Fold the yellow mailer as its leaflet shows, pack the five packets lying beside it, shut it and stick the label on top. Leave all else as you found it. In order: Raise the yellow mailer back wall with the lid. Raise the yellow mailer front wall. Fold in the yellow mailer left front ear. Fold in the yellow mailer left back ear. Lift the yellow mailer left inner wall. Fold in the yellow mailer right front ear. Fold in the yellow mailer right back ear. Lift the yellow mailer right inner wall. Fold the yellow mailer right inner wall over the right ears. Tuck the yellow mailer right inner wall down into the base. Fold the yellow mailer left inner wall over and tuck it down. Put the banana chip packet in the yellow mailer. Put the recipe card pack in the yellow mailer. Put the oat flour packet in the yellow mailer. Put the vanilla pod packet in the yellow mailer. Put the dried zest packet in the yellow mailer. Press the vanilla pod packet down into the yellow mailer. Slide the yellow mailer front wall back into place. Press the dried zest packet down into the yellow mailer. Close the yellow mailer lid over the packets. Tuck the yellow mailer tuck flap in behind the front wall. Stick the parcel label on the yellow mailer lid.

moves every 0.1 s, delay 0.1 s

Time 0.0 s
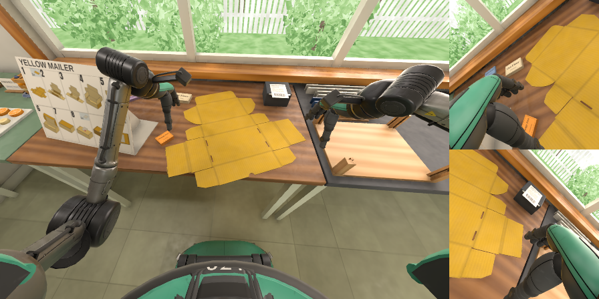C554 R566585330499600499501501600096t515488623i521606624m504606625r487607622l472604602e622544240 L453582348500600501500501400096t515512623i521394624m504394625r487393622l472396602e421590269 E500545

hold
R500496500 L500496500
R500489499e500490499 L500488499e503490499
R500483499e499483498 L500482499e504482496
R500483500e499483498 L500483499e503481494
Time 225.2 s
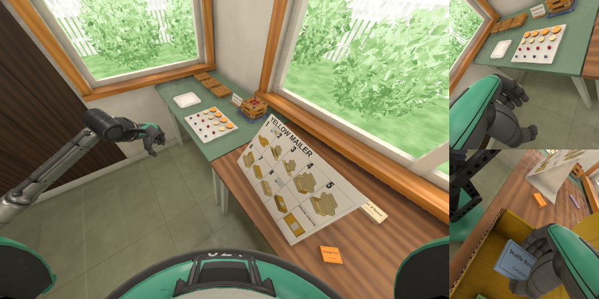C550 R619647195500600500457500590053t514511624i521580625m504580625r488578621l473576609e555573170 L435605344500600501484501401042t515482624i521425625m504425626r488425621l472422610e383576252 E500548

R500521500
R500517500t502513499r500500501
R500510500
hold
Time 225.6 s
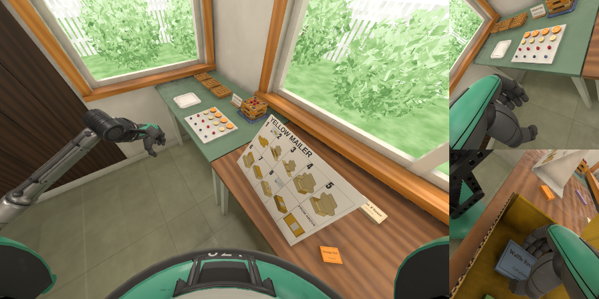C549 R619657196500600500457500590053t515511624i521580625m504580625r488578621l473576609e557578174 L435605344500600501484501401042t515482624i521425625m504425626r488425621l472422610e383576252 E500548

hold
Rt500511499i500494499m501497499r500498500
Rt500505500i500498500m500499500r500499500
Rt500499500i500501500m500501500r500501500
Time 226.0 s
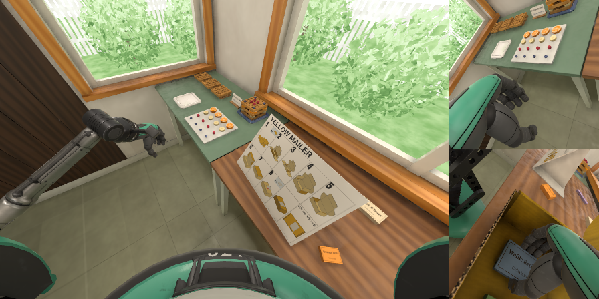C550 R619658196500600500457500590054t516511624i521580625m504580625r488579622l473576609e557579174 L435605344500600501484501401042t515482624i521425625m504425626r488425621l472422610e383576252 E500548

Rt500499500i500501500r500502500l500501500
Rt500498500i500502500m500502500r500503500l500503500
Rt500498500i500502500m500502500r500503500l500504500
Rt500496500i500505500m500505500r500505500l500506500
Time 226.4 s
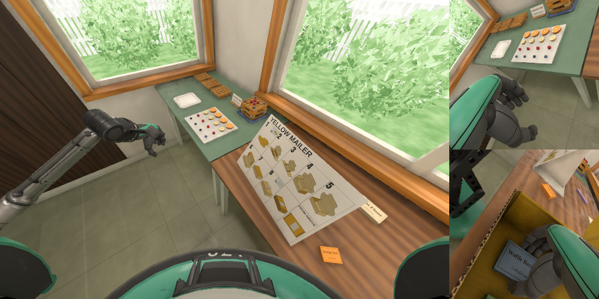C550 R619658196500600500457500590058t516509625i521582625m504581625r488581622l472578609e557579174 L435605344500600501484501401042t515482624i521425625m504425626r488425621l472422610e383576252 E500548

Rt500494500i500508500m500508500r500509500l500513499
Rm500507500l500512499
hold
Rt499499500
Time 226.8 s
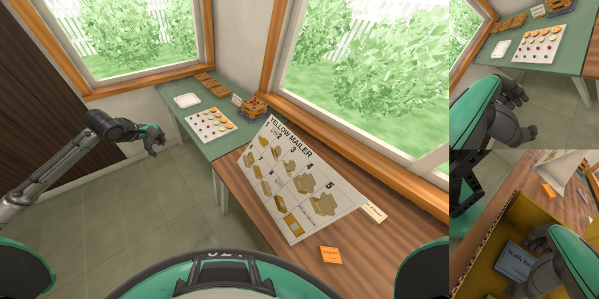C550 R619658196500600500457500590071t516503625i521589625m504589625r488590622l472592608e557579174 L435605344500600501484501401042t515482624i521425625m504425626r488425621l472422610e383576252 E500548

hold
R500498500
R500478500t500501500
R500453500
R498440503501500501500e492469479
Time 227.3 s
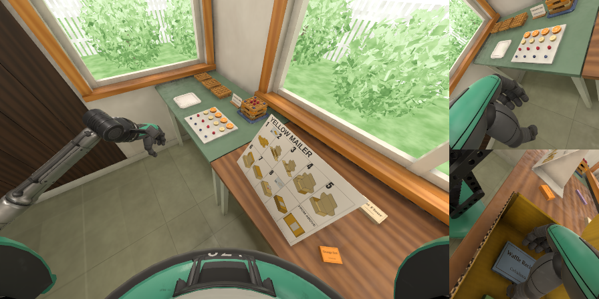C550 R619655196500600500457500590072t515503625i521590625m504590625r488591622l472592608e556577173 L434605344500600501484501401042t515482624i521425625m504425626r488425621l472422610e383576252 E500548

R495439507503500502500e497459476
R491443516507500504500e495468483
R487447526510499506500e492486493
R487451534510499506500e494497498
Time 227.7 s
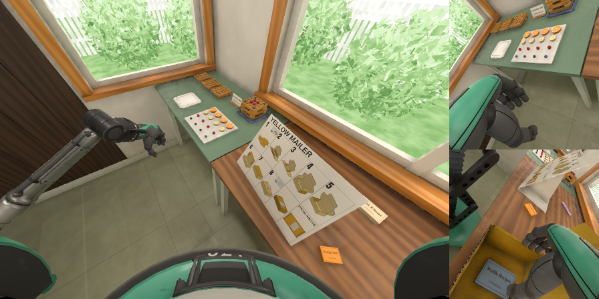C549 R617629199498600504457495590072t515503625i521590625m504590625r488591622l472592608e553563165 L435605344500600501484501401042t515482624i521425625m504425626r488425621l472422610e383576252 E500548

R489453539509500506500e499500500
R493458544507500506500
R497462549505500506500e515513507
R503470555501500505500e523532518
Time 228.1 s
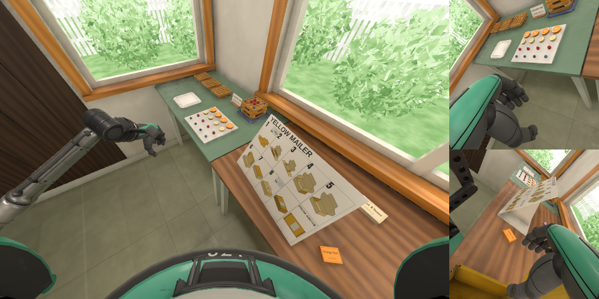C550 R612608216490598516457481588072t515503625i521590625m504590625r488591622l472592608e553562164 L435605344500600501484501401042t515482624i521425625m504425626r488425621l472422610e383576252 E500548

R508477558498501503500e532538526
R515485560495504501500e541523523
R521494560491506500500e548508519
R525505557488510499500e547510526
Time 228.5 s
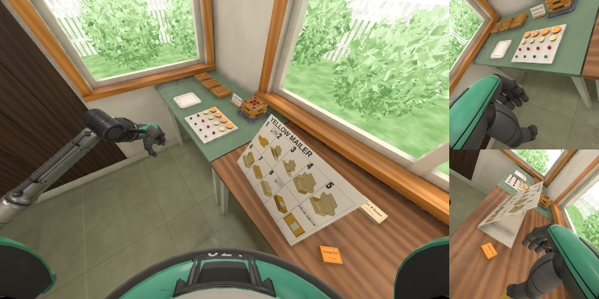C550 R615598240485598514460481589072t515503625i521590625m504590625r488591622l472592608e566574173 L435605344500600501484501401042t515482624i521425625m504425626r488425621l472422610e383576252 E500548

R530514554486516497500e542509529
R531522549486524495500
R530530544487530494500
R526534539491533494500
